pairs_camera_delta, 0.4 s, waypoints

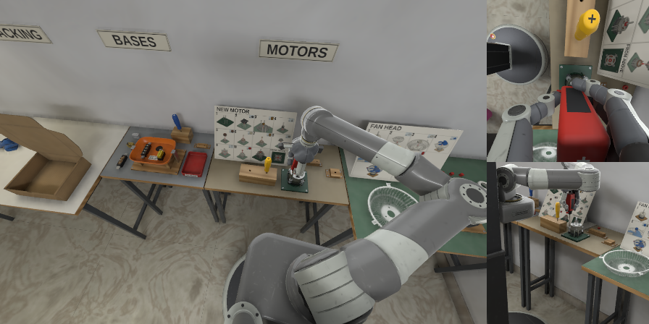R 236 17 844, 0 53 85, 14 -84 52, 35, tips 0 -22 174, 30 15 175, 0 36 179, -30 18 176. Base. Camera 912, 0 -56 -83

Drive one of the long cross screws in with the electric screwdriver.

position x=+0 y=+3 z=+5 rotation rx=-0.2 ry=+0.0 rz=+0.1 grip=-15 thumb thumb_x=+0 thumb_y=+21 thumb_z=-9 index index_x=+0 index_y=-2 index_z=-1 middle middle_x=+0 middle_y=-33 middle_z=-10 ring ring_x=+0 ring_y=-4 ring_z=-2 | base forward=+0 left=+0 turn_left=-0.1
